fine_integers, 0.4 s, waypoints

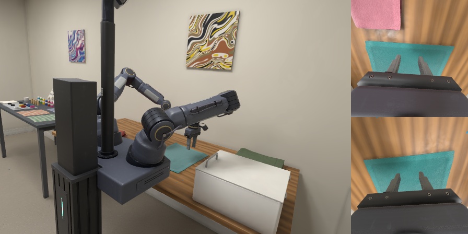R 492 -117 106, -1 0 -100, -100 3 1, 51. L 502 117 106, 0 0 -100, 100 -3 0, 48. Base. Camera -490 -684 550, 79 57 -23, 60 -80 8
49210,-11733,10619,21813,-22585,-134,5061,50196,11721,10614,-22565,-21839,2,4778,0,0,0

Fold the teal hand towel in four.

49192,-11540,10651,21804,-22571,-111,5061,50179,11915,10598,-22574,-21852,30,4778,267,-824,-14
